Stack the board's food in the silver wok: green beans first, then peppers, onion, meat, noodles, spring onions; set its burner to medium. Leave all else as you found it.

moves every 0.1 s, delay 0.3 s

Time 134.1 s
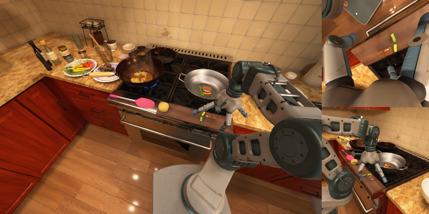C551 R570630341500600500506500600125t500428658i624500638m500572658r376500638e563553270

R496511501
R494519502
R494523501
R495522500
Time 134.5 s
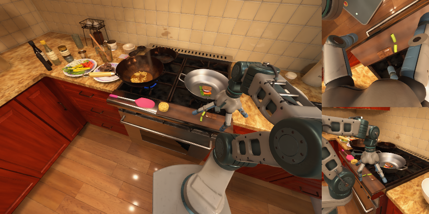C551 R570631341500600500506500600125t500428658i624500638m500572658r376500638e563552271

R497518500
R499512500
hold
hold
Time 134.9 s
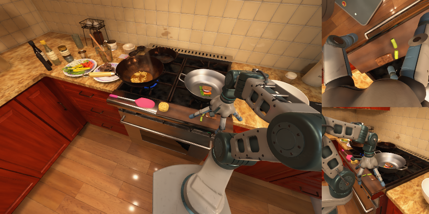C551 R568640342500600500506500600125t500428658i624500638m500572658r376500638e563552273

hold
R500500495e506501494
R499500490e508502489
R500500486e508503485
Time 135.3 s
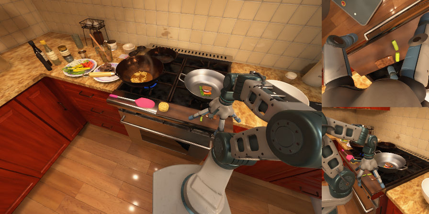C551 R568642342500600500506500600125t500428658i624500638m500572658r376500638e563551274

R499501487e506503486
R500501492
R500500497
hold
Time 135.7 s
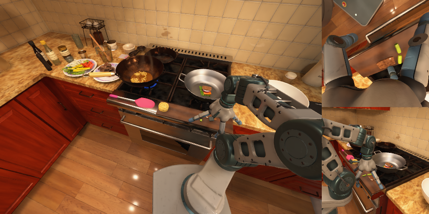C551 R568642338500600500506500600125t500428658i624500638m500572658r376500638e566552270

hold
hold
R500500494e506501494
R500500489e511502488
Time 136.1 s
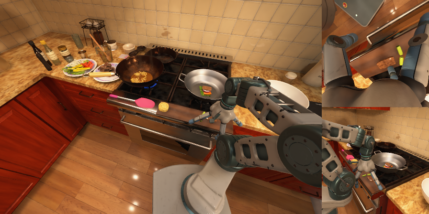C551 R568643336500600500506500600125t500428658i624500638m500572658r376500638e567553268

R501500486e514501487
R500500488e515500489
R500500493e510499494
hold
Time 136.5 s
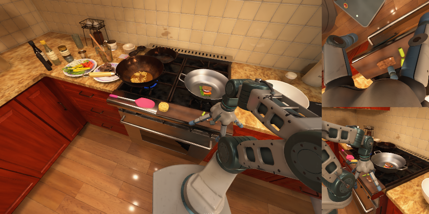C551 R568643333500600500506500600125t500428658i624500638m500572658r376500638e569553266

hold
hold
hold
R500492500500488500500t500512500m500488500e508498499
